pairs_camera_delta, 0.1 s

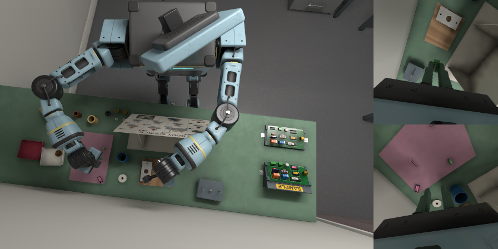R -437 183 1170, -1 22 98, 49 -85 20, 26. L -75 212 1046, 0 22 97, -11 -97 22, 13. Base. Camera 1302, 0 -23 -97

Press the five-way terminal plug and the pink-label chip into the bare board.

R: position x=+0 y=+0 z=+0 rotation rx=+0.0 ry=+0.1 rz=+0.0 | L: position x=-1 y=-1 z=+0 rotation rx=+0.0 ry=+0.1 rz=+0.0 grip=-13 | base forward=+0 left=+0 turn_left=+0.0
